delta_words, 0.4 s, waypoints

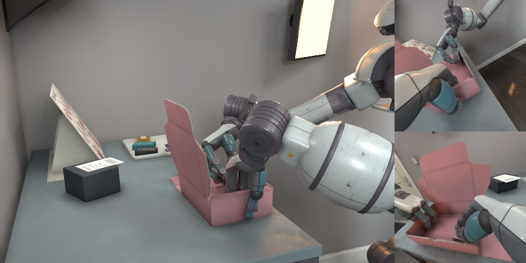R 58 375 1092, 21 70 -68, -95 -1 -31, 0, tips 20 52 152, 30 64 155, 6 62 153. L 90 400 918, -2 100 4, 37 5 -93, 3, tips 21 -49 151, 30 -72 153, 6 -74 153. Base. Camera 1283, -1 22 97, 100 5 0

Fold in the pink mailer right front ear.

R left 34 up 47 away 39t503516494i499488495m500496498 L left 1 down 5 tipaway 0 close 3t502479492i500517493m500507497 B500500500
